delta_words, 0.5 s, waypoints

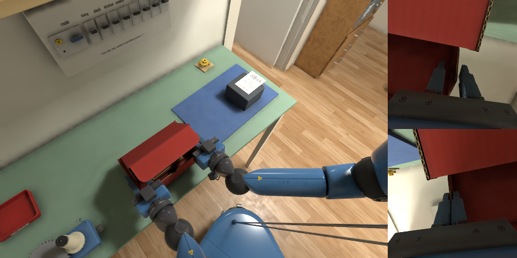R -6 646 351, -63 17 76, -77 -1 -63, 6. L -174 646 208, -65 17 74, -75 1 -66, 30. Base. Camera 770, 1 86 50, 100 -1 0

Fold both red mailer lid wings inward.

R down 2 away 1 tipaway 0 close 2 L right 12 up 1 near 18 tipnear 3 tipright 3 B500500500
